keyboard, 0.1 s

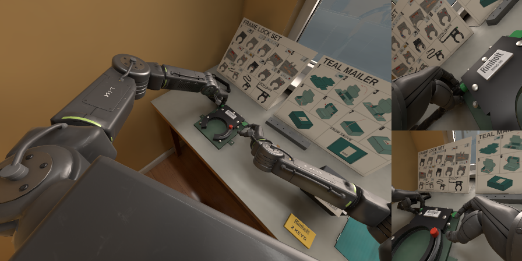R 206 520 335, -48 65 59, 78 2 62, 21, tips 13 16 105, 13 62 105, 6 36 62, -8 34 56, -18 33 50. L 128 564 518, -1 100 1, -81 0 -58, 11, tips 10 -28 104, 18 -52 105, 4 -51 105, -8 -36 47, -18 -35 43. Base. Camera 1368, 0 85 53, 100 0 0

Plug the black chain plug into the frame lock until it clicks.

L> a3 w2 x11
